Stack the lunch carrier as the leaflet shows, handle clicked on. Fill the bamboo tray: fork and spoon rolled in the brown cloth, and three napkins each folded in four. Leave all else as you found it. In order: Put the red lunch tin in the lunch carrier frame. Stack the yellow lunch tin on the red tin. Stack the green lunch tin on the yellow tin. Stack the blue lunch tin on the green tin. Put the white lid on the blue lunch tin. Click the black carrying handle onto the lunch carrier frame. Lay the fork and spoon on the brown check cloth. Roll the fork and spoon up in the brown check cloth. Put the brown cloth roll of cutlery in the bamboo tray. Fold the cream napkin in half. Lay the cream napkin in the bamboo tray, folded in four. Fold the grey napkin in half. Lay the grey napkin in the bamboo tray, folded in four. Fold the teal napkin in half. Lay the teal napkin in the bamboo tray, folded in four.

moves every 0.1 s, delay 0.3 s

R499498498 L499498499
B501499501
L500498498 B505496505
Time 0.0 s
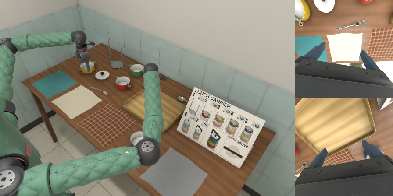C543 R501750520500600500550500414110e492712395 L390732585500600500550500414110e265696592

R500499499 B510492511
B515488516
B520485520
B524483524
B528480528
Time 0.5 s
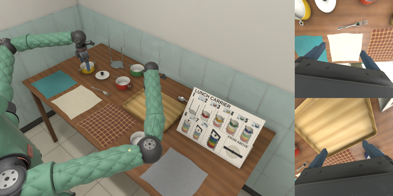C543 R502750525500600500553500415110e497712400 L389732587500600500553500415110e265696590

B530478530
B532476532
B532477532
B532477532
B531477532
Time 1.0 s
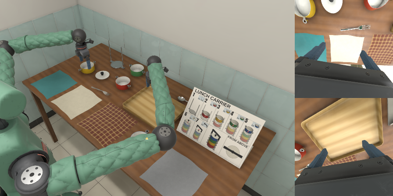C543 R507750543500600500562500421110e515712418 L388732592500600500562500421110e264696582

B529478530
B527480527
B523483523
B519486520
B514489514
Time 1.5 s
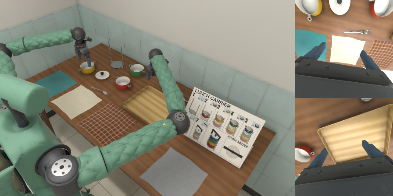C543 R509750561500600500570500428110e529712435 L386732597500600500570500428110e263696574

B509493509
hold
hold
hold
hold
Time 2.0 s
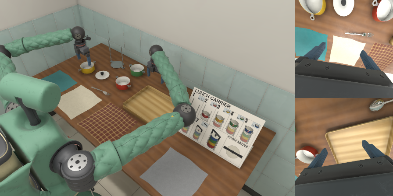C543 R509750571500600500574500432110e538712448 L385732600500600500574500432110e263696569

hold
hold
hold
hold
L502500498500502500500
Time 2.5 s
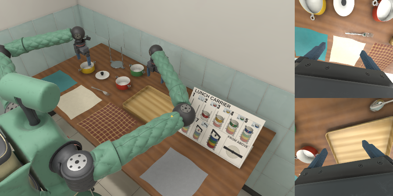C543 R509750571500600500574500432110e538712448 L385732600500600500574500432110e264696569

L506502498500505500495
L509503497500508500500
L512504497500510500490
L515506496500512500500
L516508496501514500495
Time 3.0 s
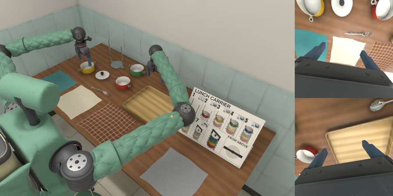C543 R509750571500600500574500432110e538712448 L387734599500600500569500427106e265695570

L516508496501515500500
L517508495500516500495
L518508496500515500500
L518508496500515500495e519494509
L517508496500515500500
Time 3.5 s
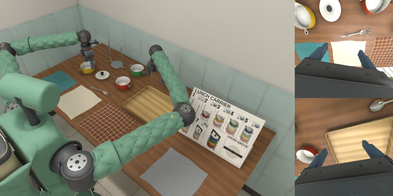C543 R509750571500600500574500432110e538712448 L396739598499600500547500412090e272694574

L517508496500515499495
L517508496500515499500
L517507496500516500495
L517507496500515500500
L518508496501515500495
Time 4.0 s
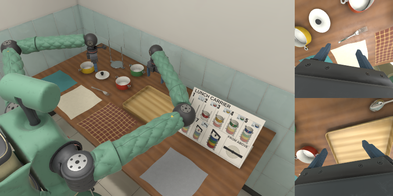C543 R509750571500600500574500432110e538712448 L405744597500600500522500403080e279692577

L517509496501515500500e522497508
L517509496500515500495e522497508
L517508496500516500500e522499508
L518508496500516499495
L518508496500515499500
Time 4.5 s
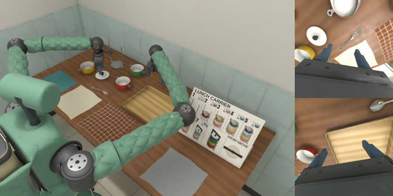C543 R509750571500600500574500432110e538712448 L414749595499600500493500400065e288691581

L517507496500515500495
L517508496500515500500
L517508496501515500495
L517508496501515500500
L517508496500515500495e524501506
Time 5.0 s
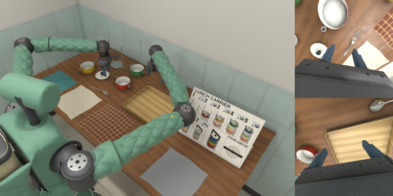C543 R509750571500600500574500432110e538712448 L425755594500600500461500408055e299691584

L517508496500515500500e522499505
L517508496500515499497
L516506496500513499500
L513505497500511500500
L509504497501508500500
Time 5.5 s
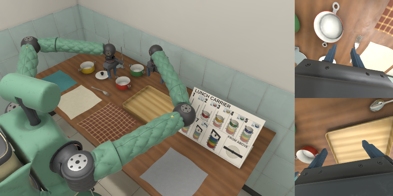C543 R509750571500600500574500432110e538712448 L434761592500600500437500423042e308691587

L506502497501506500500
L503500498500503500500
L501499499500501500497
L500498499500500500497
hold
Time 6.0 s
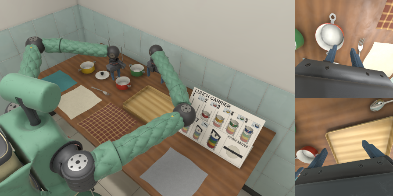C543 R509750571500600500574500432110e538712448 L439763592500600500426500432042e313692588

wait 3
L500498498
L500497497
hold
L500497498
hold
hold
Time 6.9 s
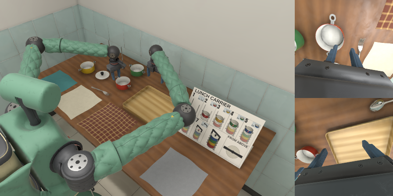C543 R509750571500600500574500432110e538712448 L439763591500600500426500432039e313692588

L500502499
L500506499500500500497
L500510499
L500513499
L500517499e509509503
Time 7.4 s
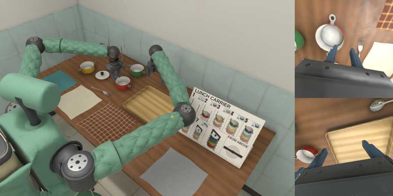C543 R509750571500600500574500432110e538712448 L439764591500600500426500432039e313693588

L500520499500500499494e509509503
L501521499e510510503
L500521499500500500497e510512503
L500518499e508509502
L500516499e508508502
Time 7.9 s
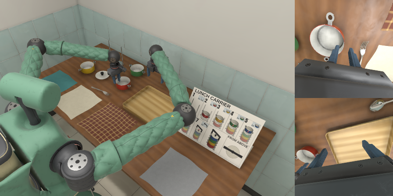C543 R509750571500600500574500432110e538711448 L439774592500600500426500432030e314695588

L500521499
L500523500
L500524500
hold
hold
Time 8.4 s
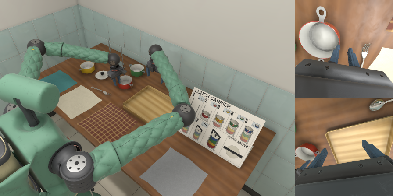C543 R509750570500600500574500432110e538712449 L439777592502600501426503432026e315697589

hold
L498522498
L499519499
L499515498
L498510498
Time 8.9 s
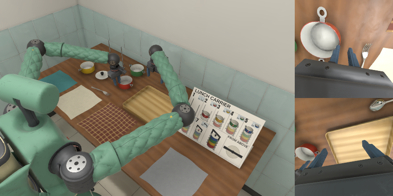C543 R509750571500600500574500432110e538712449 L440777592503600502426503432026e314698589

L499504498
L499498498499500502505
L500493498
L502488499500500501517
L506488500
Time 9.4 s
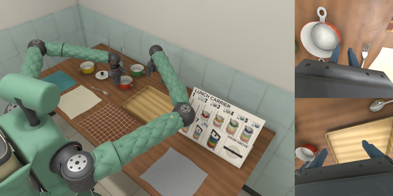C543 R510751571500600500574500432110e538712449 L440777592501600500426501433027e315698589

L508492501500500500506
L507496502
L505497502e513500502
Le509498501
L501498499
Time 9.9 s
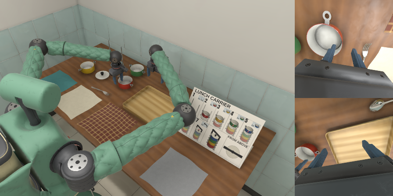C543 R509750571500600500574500432110e538712448 L443773593500600500426500432050e317696589

hold
hold
hold
hold
hold
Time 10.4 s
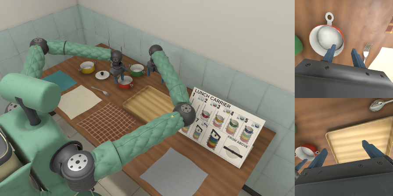C543 R509750571500600500574500432110e538712448 L443773594500600500426500432050e318695589

L500500499
L500501498
L500502498
L500504499
L500504499
L500504499
L500504499
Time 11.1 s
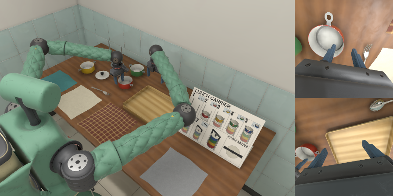C543 R509750571500600500574500432110e538712448 L443775594500600500426500432050e318696589

L500504499
L500504499
L500504499
L500504498500499500500
L500504498
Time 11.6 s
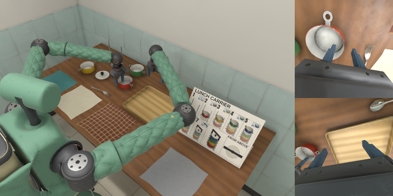C543 R509750571500600500574500432110e538712448 L443778594500600500426500432050e319697589

L500504499
L500504499
L500504499
L500504499
L500503499
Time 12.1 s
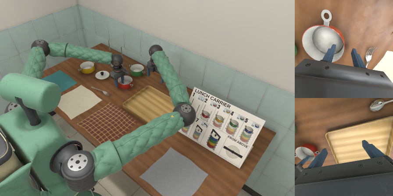C543 R509750571500600500574500432110e538712448 L443781594500600500427500432050e319699590

L500502498
L500501498
hold
hold
hold
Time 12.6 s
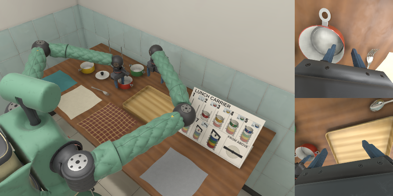C543 R509750571500600500574500432110e538712448 L443783594500600500427500432050e319700590

L500498499501500500460
L500498499501500500460
L500499499500500500460
hold
L500498499500500500472
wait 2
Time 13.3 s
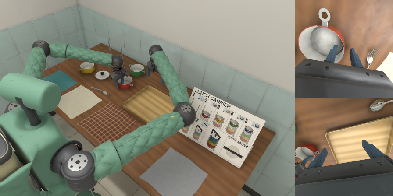C543 R509750571500600500574500432110e538712448 L443784594500600500427500432018e319700590

hold
hold
hold
hold
hold
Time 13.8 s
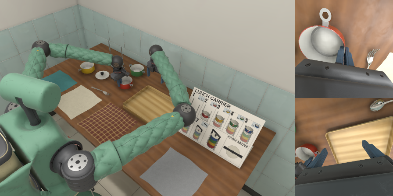C543 R509750571500600500574500432110e538712448 L443783594500600500427500432004e319700590

L500492498
L500485498
L500477499e507493500
L500471499e504488499
L499465500
L497463502
L495463507
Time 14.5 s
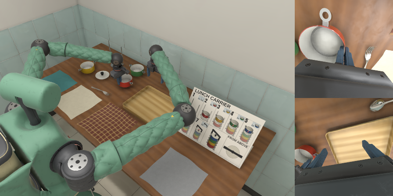C543 R509750571500600500574500432110e538712448 L443775594500600500427500432004e319696589

L491467512500499500500
L487471518e495493498
L484475522501499500500e494494498
L482476525501498500500e492496498
L481477527
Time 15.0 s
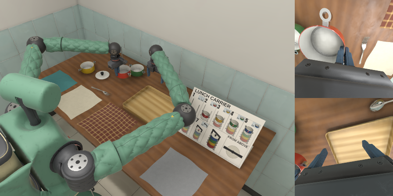C543 R509750571500600500574500432110e538712448 L440759598500600500427500431004e315692588

L481477528500499500500
L480478528500499500500
L480479527501498500500
L481478527e499496499
L480477528
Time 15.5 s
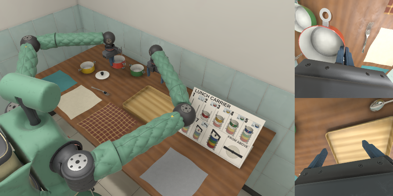C543 R509750571500600500574500432110e538712448 L429746615500600499429500429004e305689586

L481477527500499500500
L480478527500498500500
L482478527e503496500
L485480528501498501500
L490484528
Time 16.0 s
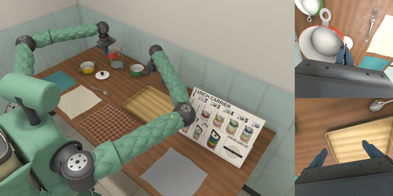C543 R509750571500600500574500432110e538712448 L418735631500600499431500427004e300687584

L497491530
L505496530
L512500531e536499508
L516503532e541499508
L516505528e539502507
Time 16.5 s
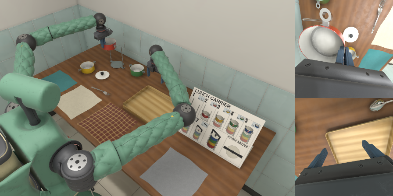C543 R509750571500600500574500432110e538712448 L414729646499600499433499426004e302685584

L513506521
L509506513
L507506508
L504504503
hold
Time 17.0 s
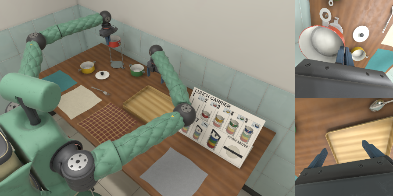C543 R509751571500600500574500432110e538712448 L421733662499600500433499426004e317685587

hold
hold
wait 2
L500500497500500499500
L500502496
L500503497500500499500
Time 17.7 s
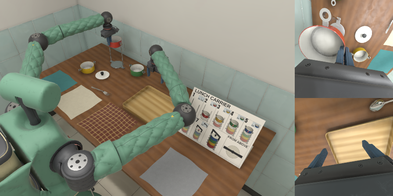C543 R509750571500600500574500432110e538712448 L423735663499600500433500426004e320686588

L500503498
L500503498
L500503498
L500503498
L500503498
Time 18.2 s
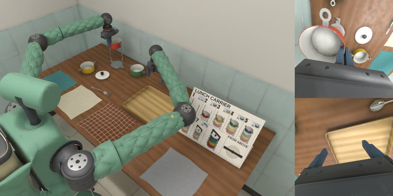C543 R509750571500600500574500432110e538712448 L423738663501600500433500426004e319688588

L500503498
L500503498
L500503498
L500503498
L500503499e512503502
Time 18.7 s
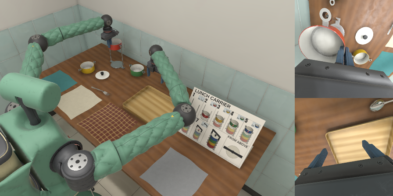C543 R509750571500600500574500432110e538712448 L422741663501600500433500426004e318689588

L500503499
L500503498
L500503498
L500503499
L500503499
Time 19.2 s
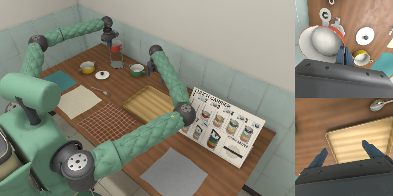C543 R509750571500600500574500432110e538712448 L423744663501600500433500426004e318690588

L500503498
L500502498
hold
hold
L500498498
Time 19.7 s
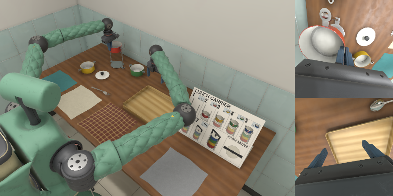C543 R509750571500600500574500432110e538712448 L423747663501600500432500426004e318691588

L500500498
L500502499
L499503499
L500503498
L500503498
L500502499
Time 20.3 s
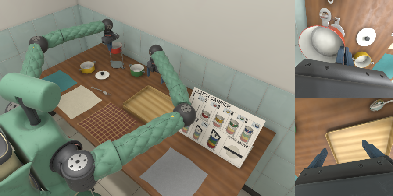C543 R509750571500600500574500432110e538712448 L423748663501600500433500426004e318691588

L500502499
L500503498
L500503498
L500503499
L500503499
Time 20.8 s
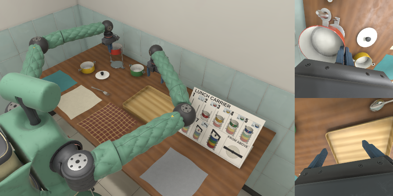C543 R509750571500600500574500432110e538712448 L423752663501600500433500426004e318693589

L500503498e512503502
L500503498
L500502498
L500503498
L500503499
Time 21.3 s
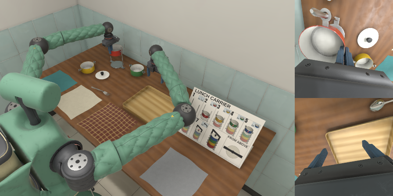C543 R509750571500600500574500432110e538712448 L423755663501600500433500426004e318694589

L500503499
L500503498
L499503498
L500503499
L500503499
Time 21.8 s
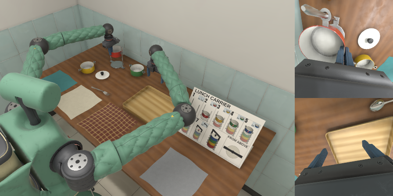C543 R509750571500600500574500432110e538712448 L423757663501600500433500426004e318695589

L500502498
L500502498
L500503498
L500503499
L500503499
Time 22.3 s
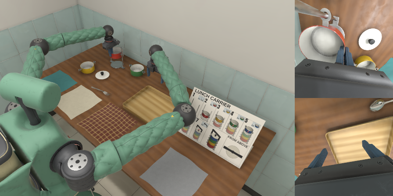C543 R509750571500600500574500432110e538712448 L423761663501600500433500426004e318696589

L500503498
L500503498
L500503498
L500503499
L500503499e511503501
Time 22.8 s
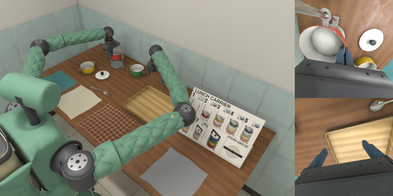C543 R509750571500600500574500432110e538712448 L423764663501600500433500426004e318698589

L500503498
L500502498
L500503499
L500503499
L500503498
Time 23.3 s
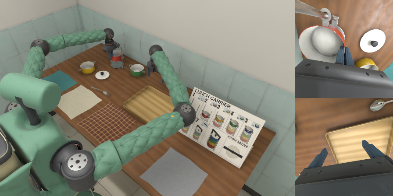C543 R509750571500600500574500432110e538712448 L423767663501600500433500426004e318698589

L500503498
L500503499
L500503499
L500503498
L500503498
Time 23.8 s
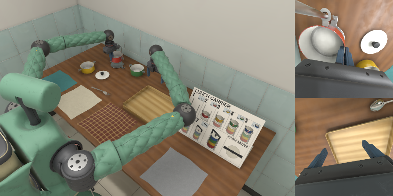C543 R509750571500600500574500432110e538712448 L423770663501600500433500426004e318699590

L500503499
L500503499
L500503498
L500503498
L500503499
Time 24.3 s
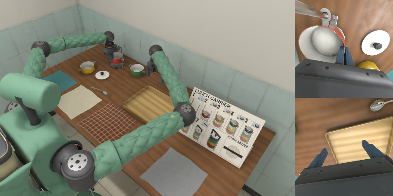C543 R509750571500600500574500432110e538712448 L423773663501600500433500426004e318701590

L500503499
L500503498
L500503498
L500503499
L500503499
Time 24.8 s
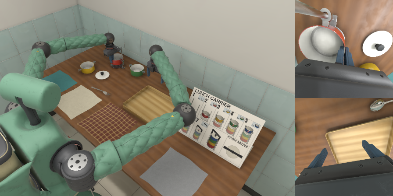C543 R509750571500600500574500432110e538712448 L423776663501600500433500426004e319702590

L500503499e513505502
L500503499e513505502
L500502498e512506502
L500503498e512507502
L500503499e513505502
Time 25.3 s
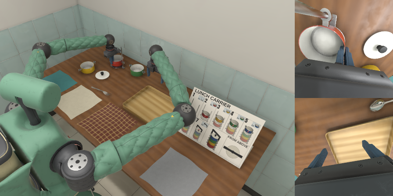C543 R509750571500600500574500432110e538712448 L423779663501600500433500426004e319703590

L500503499e513505502
L500497498e511507502
Le511507502
hold
hold
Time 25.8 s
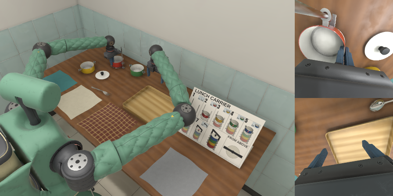C543 R509750571500600500574500432110e538712448 L423781663501600500433500426004e319703590

hold
hold
L500498499500500500540
L500498499500500500540
L500498499500500500540
hold
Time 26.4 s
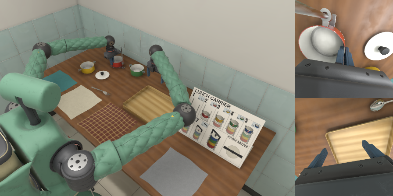C543 R509750571500600500574500432110e538712448 L423781663500600500433500426010e319704590

hold
hold
hold
hold
L500491498
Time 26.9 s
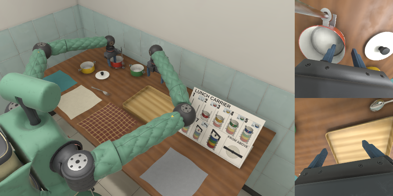C543 R509750571500600500574500432110e538712448 L423782663500600499433500426050e319704590

L500485498
L499478498
L498474497
L495473493
L490475487e494494498
L483482481e486494497
